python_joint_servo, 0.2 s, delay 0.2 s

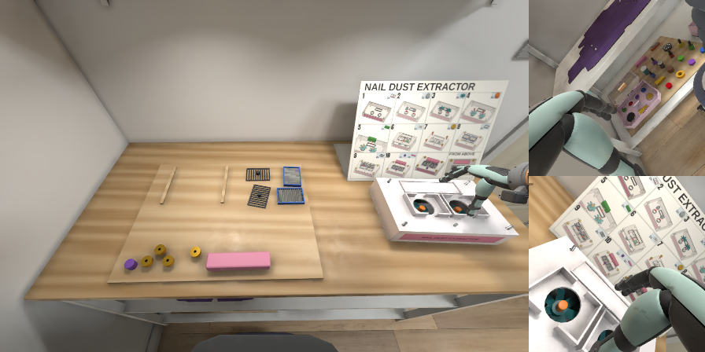R joints 73 115 -82 114 95 -35 37, 457 -467 919, 1 2 -100, 100 -1 0, 81, tips 13 -10 103, 20 86 105, 5 89 106. L joints -37 25 -17 82 39 9 -22, 70 331 469, 0 0 -100, -100 0 0, 81, tips 13 10 103, 18 -89 104, 3 -89 105. Torso joints 193. Base. Head 0 38. Camera 174 -1 1309, 66 0 -75, 0 -100 0
right.servo_j([1.279, 1.999, -1.438, 1.998, 1.650, -0.614, 0.641])
right.gripper.move(0.081)
right.move_thumb(0.013, -0.010, 0.103)
right.move_index(0.020, 0.086, 0.105)
right.move_middle(0.005, 0.089, 0.106)
left.servo_j([-0.649, 0.435, -0.294, 1.432, 0.685, 0.154, -0.386])
left.gripper.move(0.081)
left.move_thumb(0.013, 0.010, 0.103)
left.move_index(0.018, -0.089, 0.104)
left.move_middle(0.003, -0.089, 0.105)
torso.move(0.193)
base.move(0.000, 0.000, 0.000)
head.move(0.000, 0.662)

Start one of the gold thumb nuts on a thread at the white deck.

right.servo_j([1.282, 1.954, -1.410, 2.054, 1.654, -0.618, 0.580])
right.gripper.move(0.061)
right.move_thumb(0.013, 0.006, 0.105)
right.move_index(0.020, 0.075, 0.106)
right.move_middle(0.005, 0.078, 0.106)
